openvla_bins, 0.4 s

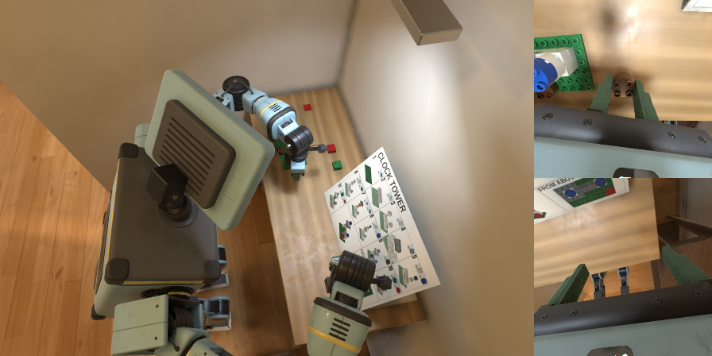R 188 297 875, 3 49 87, 13 86 -49, 110. L 110 -18 1229, 4 50 87, -3 87 -50, 30. Base. Camera 1116, -3 -50 -87

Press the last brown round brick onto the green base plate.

128 128 128 128 128 128 255 107 90 155 128 124 120 0 128 128 128
